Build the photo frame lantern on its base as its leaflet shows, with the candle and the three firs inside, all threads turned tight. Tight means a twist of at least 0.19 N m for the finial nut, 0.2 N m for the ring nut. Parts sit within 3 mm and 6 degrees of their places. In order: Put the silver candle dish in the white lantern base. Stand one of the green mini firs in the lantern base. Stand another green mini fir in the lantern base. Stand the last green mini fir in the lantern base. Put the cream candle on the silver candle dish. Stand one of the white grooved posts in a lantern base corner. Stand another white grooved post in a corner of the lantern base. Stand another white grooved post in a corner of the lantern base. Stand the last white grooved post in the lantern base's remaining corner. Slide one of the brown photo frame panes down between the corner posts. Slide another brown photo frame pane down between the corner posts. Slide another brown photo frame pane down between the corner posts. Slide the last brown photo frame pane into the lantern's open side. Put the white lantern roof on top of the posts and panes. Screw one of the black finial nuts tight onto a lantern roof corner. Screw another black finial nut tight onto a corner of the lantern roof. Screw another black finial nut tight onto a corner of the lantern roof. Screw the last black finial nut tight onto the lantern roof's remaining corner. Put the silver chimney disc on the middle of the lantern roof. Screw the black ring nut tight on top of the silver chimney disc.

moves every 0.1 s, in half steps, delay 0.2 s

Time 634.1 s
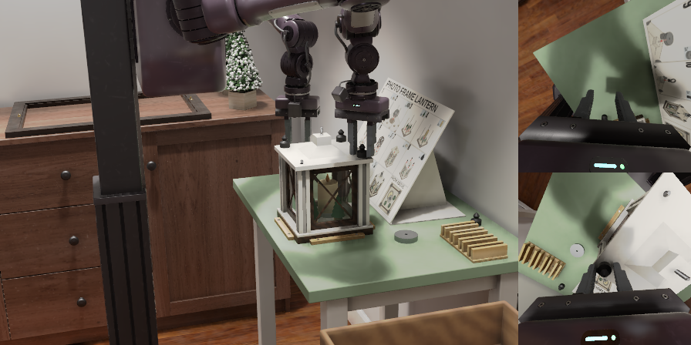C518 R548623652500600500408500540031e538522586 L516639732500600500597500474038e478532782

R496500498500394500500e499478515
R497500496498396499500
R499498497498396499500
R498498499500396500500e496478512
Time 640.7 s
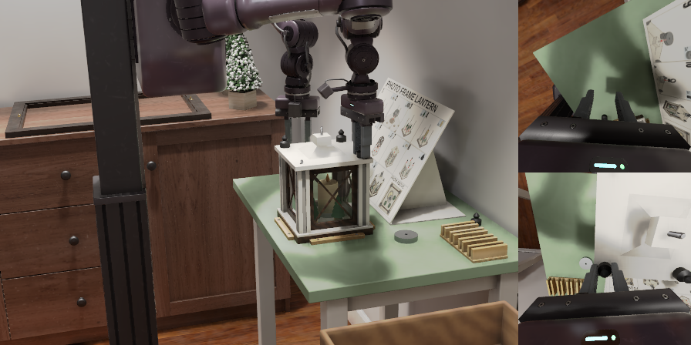C518 R548623652500600499469500595023e539528584 L516639732500600500597500474038e478532782

R498498499500500500500
hold
R498498499500500500510
R498498499500500500508
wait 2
R498498499500498500500
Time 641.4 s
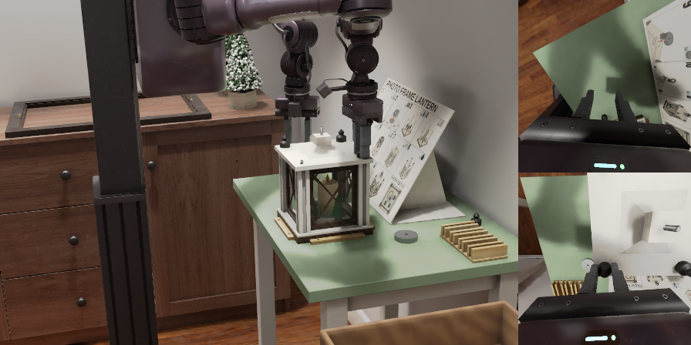C518 R548623652500600499470500595030e539528584 L516639732500600500597500474038e478532782

R498500499500484500500
R497500496500464500500
R497500496500434500500
R496500498500410500500e500482504
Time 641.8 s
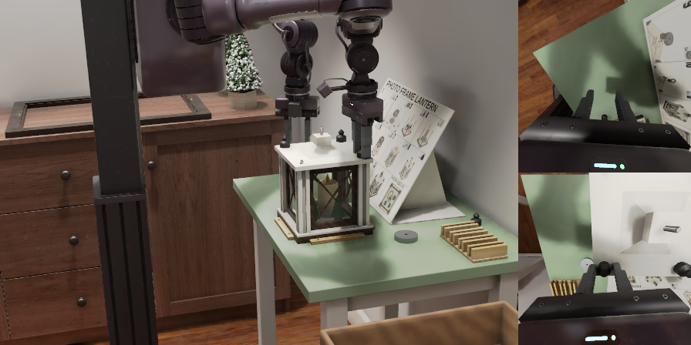C518 R548623652500600499462500592031e539528584 L516639732500600500597500474038e478532782

R498498499500400500500
R498498499500396500500e500478513
R498500499500396500500
R498498499500396500500
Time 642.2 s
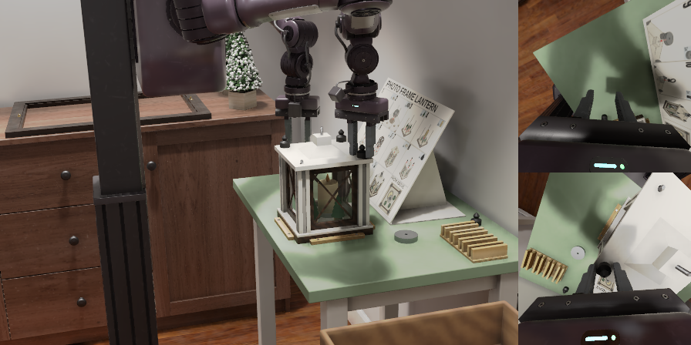C518 R548623652500600500412500547031e539523585 L516639732500600500597500474038e478532782

R498498499500396500500e499480511
R497498496500396500500
R499498497498398499500
R498500499500398500500e498476517
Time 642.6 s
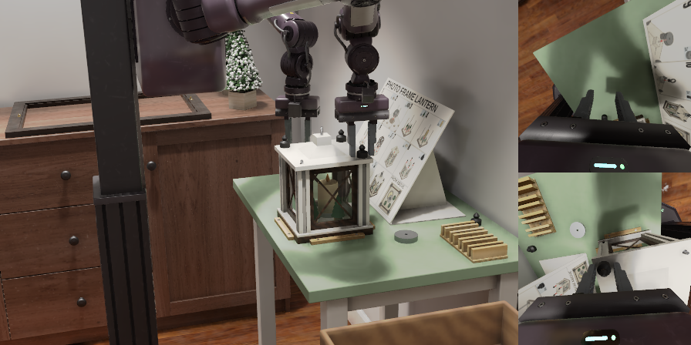C518 R548623652500600500405500469031e538519587 L516639732500600500597500474038e478532782

R498500499500396500500
R496498498500396500500
R496498498500398500500
R498498499500396500500e496476516
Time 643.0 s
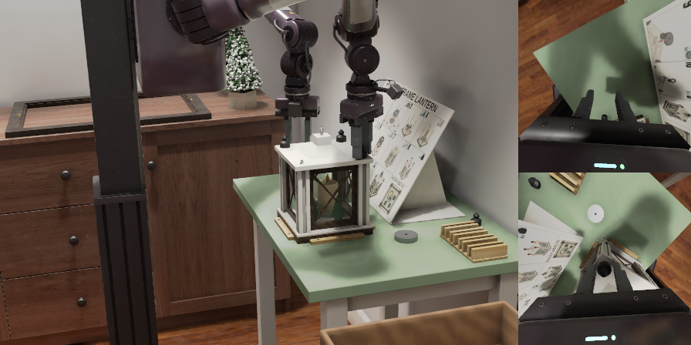C518 R548623652500600500455500411031e537514589 L516639732500600500597500474038e478532782

R499500497500396500500e498490508
R499498497500398500500
R498498499500396500500e502504496
R498498499500396500500
